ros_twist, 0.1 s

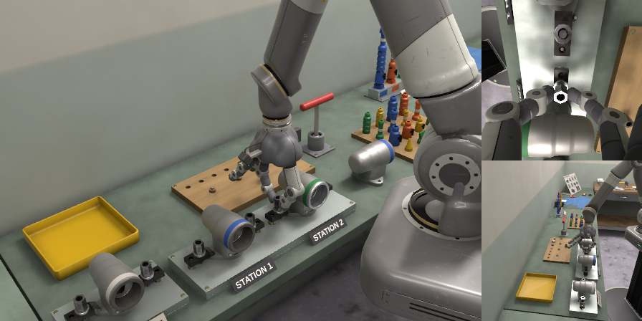R 421 -132 907, 0 0 -100, 91 -41 0, 16, tips 0 -22 176, 30 123 159, 0 17 178, -30 124 157. Camera 28 748 1567, 42 -76 -50, -89 -46 -5

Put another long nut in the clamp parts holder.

twist: {linear: {x: 0.000, y: 0.000, z: -0.003}, angular: {x: 0.00, y: 0.00, z: 0.00}}
gripper: {position: 0.001}
thumb: {thumb_x: 0.000, thumb_y: 0.030, thumb_z: -0.016}
index: {index_x: 0.000, index_y: -0.039, index_z: 0.028}
middle: {middle_x: 0.000, middle_y: -0.041, middle_z: -0.023}
ring: {ring_x: 0.000, ring_y: -0.017, ring_z: 0.011}
